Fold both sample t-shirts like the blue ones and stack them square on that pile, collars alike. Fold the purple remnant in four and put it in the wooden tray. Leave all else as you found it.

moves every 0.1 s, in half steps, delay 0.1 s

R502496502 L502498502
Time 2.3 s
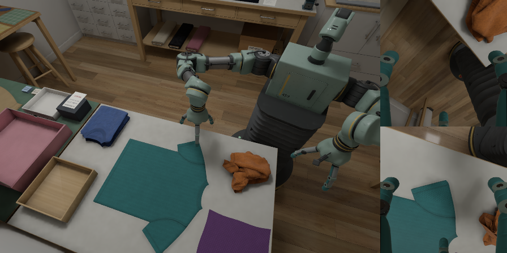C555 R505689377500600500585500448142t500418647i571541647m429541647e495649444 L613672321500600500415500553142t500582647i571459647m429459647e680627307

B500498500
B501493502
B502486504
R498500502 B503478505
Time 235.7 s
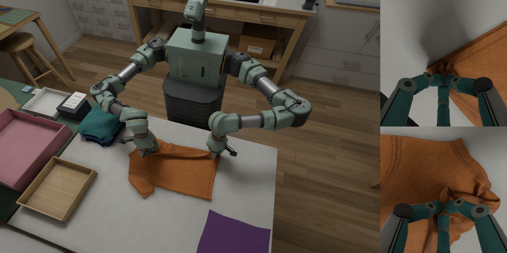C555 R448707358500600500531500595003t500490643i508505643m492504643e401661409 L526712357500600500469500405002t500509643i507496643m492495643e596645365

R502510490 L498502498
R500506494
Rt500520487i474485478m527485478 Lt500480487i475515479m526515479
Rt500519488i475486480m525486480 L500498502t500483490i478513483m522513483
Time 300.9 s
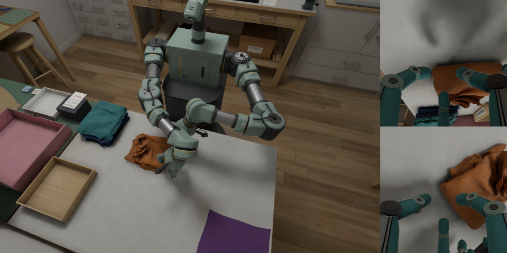C555 R473703340466592517481475595045t500470647i526515647m474515647e456651390 L482703371462592503523512404045t500531646i527484647m474485647e572656357

R484534512500494500500 L478534510500494500500
R484534508 L482536508
R488534508 L486534506
R490528506 L490532506
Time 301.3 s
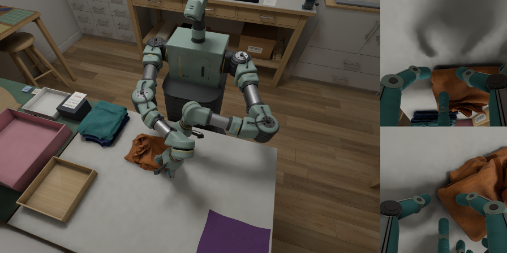C555 R470710341465592516478476594045t500470647i526515647m474515647e450655390 L478709373462592502527513405045t500531646i527484647m474485647e568660357

R494524506t500501500i499499500m501499500 L492528504i499501500m501500500
R494514504t500505498i494497498m506497498 L494518504t500496499i494504498m506503498
R494506506t500504500i497498500m503498500 L496508504t500497500i497502500m503502500
R494502506t500506499i493496498m507496498 L496500504t500495499i493504498m507504498
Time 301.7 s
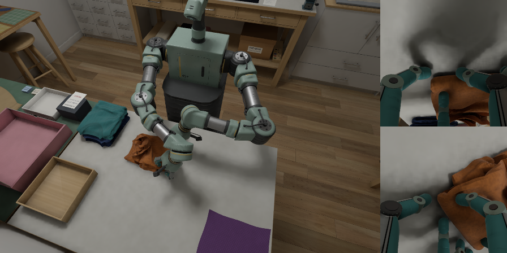C555 R469714342465592516478475594041t500471646i525515646m475514646e449658390 L477715373462592502527513405043t500530646i525485646m475486646e567664357

R494500506t500512495i484491493m515491493 L494500504t500487496i484509493m516509493
R494500504t500521490i474485485m526485485 L494500504t500478490i473515484m527515484
R494498504t500521490i475485484m525486484 L494500504t500473485i469518477m531518477
R494498504t500519490i477487483m523487484 L494498504t500480489i477513484m524513483
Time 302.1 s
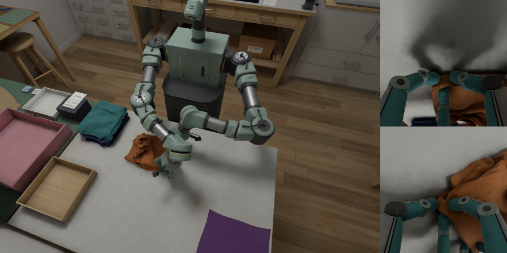C555 R468715342465592516478476594009t500485641i510506640m490506640e447659391 L476715373462592502527513405010t500516642i510495640m490494640e566664357

R494498506t500515492i478488484 Lt500484492i480509487
R494498504t500515492i477487484m522489485 L496500504t500484491i479509486m524512483
R494500504t500516491i476487482m522489483 L494500504t500482489i478510484m525512481
R494500504t500518490i475486481m523488482 Lt500481488i477510483m526513480
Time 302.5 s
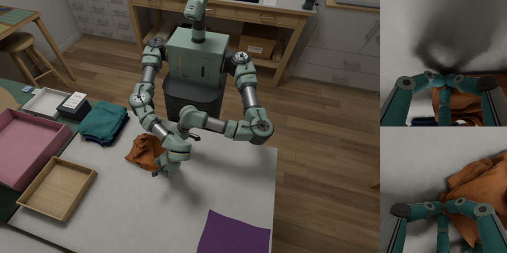C555 R467715342465592516478476594003t500490641i509504641m492503640e446659391 L475715373462592502527513405004t500512642i508499639m490497641e566665357

R494500504t500519489i474486480m524488481 L494500504i476510483m527513480
R494500504 L494500504t500480488
R494500504t500519488m525487480 L494502504
R492500506i473485479 L494502504t500480487i475511481m528514478
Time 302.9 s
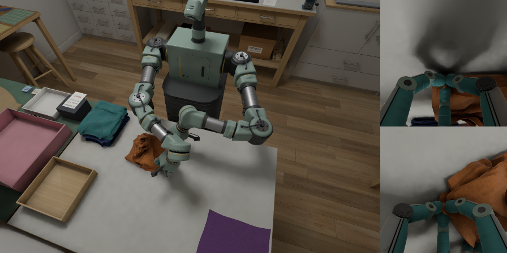C555 R467716342465592516478476594002t500491642i509505642m492504641e446659391 L474716374462592502527513405003t500511642i507499640m490497642e565665357

R492500506i473484478m525486479 L494502504t500480487
R492502504 L494502504
R492500504m526486479 L494502504
R494500504
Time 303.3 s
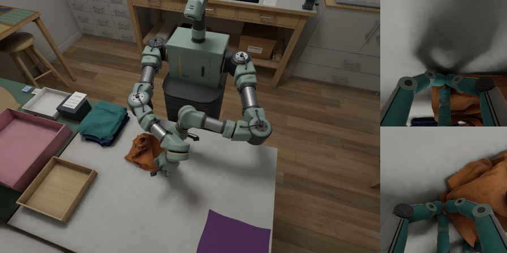C555 R466716343465592516478476594002t500491642i509505642m492504641e445659391 L474716374462592502527513405003t500511642i507500641m490496642e564665357

Rt500520487
hold
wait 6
R494488504498500498500 L494488504500500496500
R490476506498500494500 L492476506500500494500
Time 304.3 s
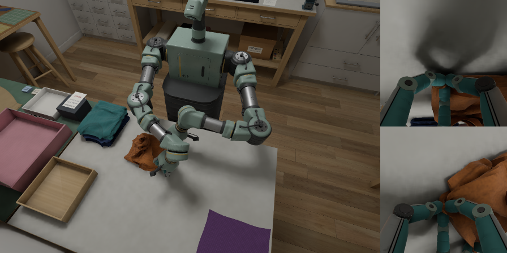C555 R465716343465592516478475594002t500491642i509505642m492503642e444659391 L473716374462592502527513405003t500511642i507500641m490496642e564665357

R486462506498500492500 L488464506498502492500
R484454508498500490500i472484477m526486478 L486456508498502490500t500479487
R484448508498502490500 L484450508496502490500
R484444508496502488500 L484444508496500488500i475511480
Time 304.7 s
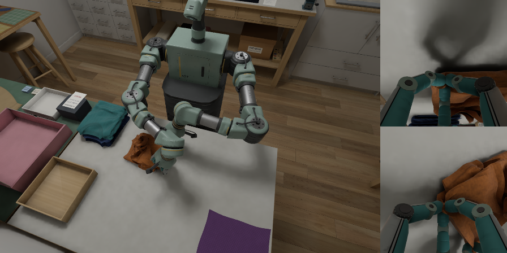C555 R463710343470594515477478595002t500491642i509505643m492503642e440656392 L471710374467594501527511404003t500511643i507500641m490496642e559660357

R480442508496502486500 L482442508496502488500t500479486i474511480m529515477
R476438510496502484500 L480440508496502486500
R474436511496502484500 L476438510496504484500
R472434511496504484500 L474436511496502484500t500478486i474511479
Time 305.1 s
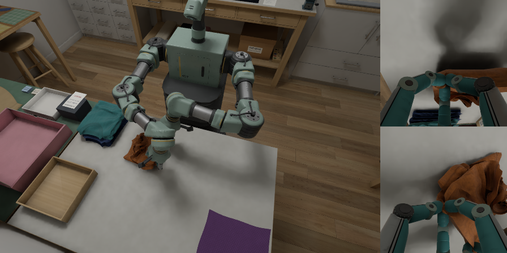C555 R460700344478597513476482595002t500491643i509505643m492503642e432650393 L468700375474597499527506404003t500511643i507500641m490497643e552650357

R472434511496504484500 L472434511496502484500
R470434511496504484500 L474434511496502484500
R472432509496502484500 L478434508496504482500
R474432509496504484500 L480432508496504482500t500478485
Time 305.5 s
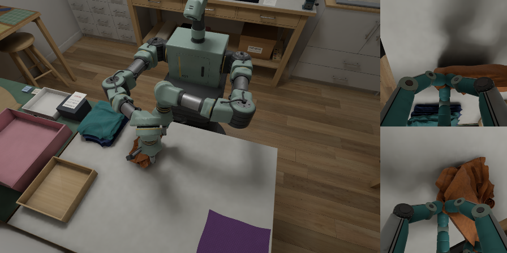C555 R455689346488599510477487596002t500491643i509505643m492503642e424643397 L464689377484599497525501403003t500510643i507500641m490496643e542638359

R476432508496506482500 L484432506494506484500
R478432508494508482500 L486432506494508484500
R478434508494508484500 L488434506494510484500
R480436508494508484500 L490436504494508484500
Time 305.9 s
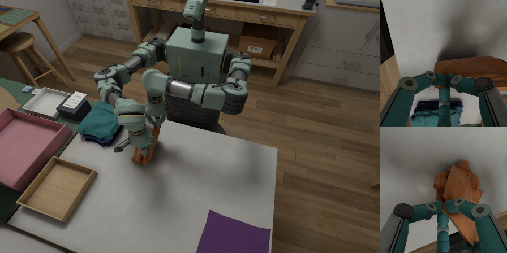C555 R451677347499600507479493597002t500491643i509504643m492503642e417637400 L461678377494600494521496402003t500510643i507500641m490497643e534625365

R482438508496508486500 L492438504494508484500
R484442506496508486500 L494442504494508486500
R488446506496508486500t500521486 L494446504496508486500
R488450506496508488500 L496450502496508488500
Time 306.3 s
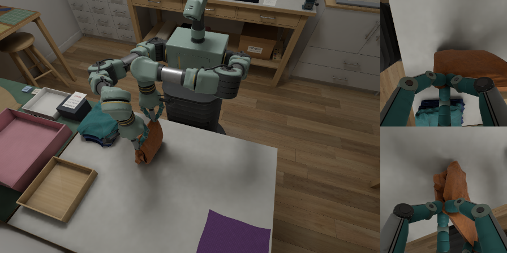C555 R448667348508600504483497599002t500491643i509504643m492503642e413631404 L459667378503600491516490402003t500510643i507500641m490497643e527614371

R490454504496506488500 L498456502496506488500
R492462504496506492500 L500462502496504492500
R496476504498504494500 L502474504498502494500
hold
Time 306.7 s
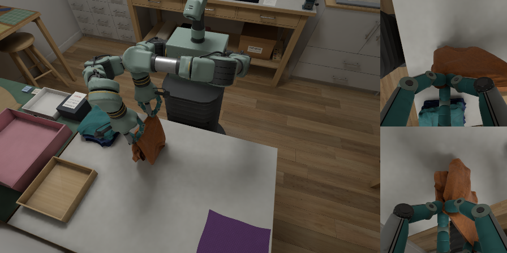C555 R446660348515599501487501599002t500491643i509504643m493503642e410628407 L459660378509599488511487401003t500510643i507500641m490497643e523607378

hold
hold
hold
hold
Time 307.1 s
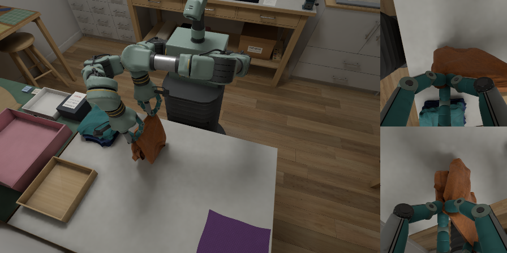C555 R446659348516599501488501599002t500491643i509504643m493503642e410627407 L459659378510599488511487401003t500510643i507500641m490497643e523605379

L504498502
hold
hold
hold
